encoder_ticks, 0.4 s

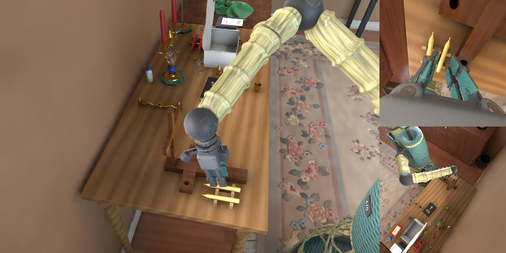R joints 121 20 64 102 130 79 59, 627 47 74, -26 -4 -97, 15 -99 0, 28. Torso joints 421. Camera 540 538 818, 24 -65 -73, -94 -34 -1
3422,2275,2773,3214,3528,2943,2722,28,421

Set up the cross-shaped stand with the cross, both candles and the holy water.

3404,2269,2758,3213,3508,2919,2724,28,421
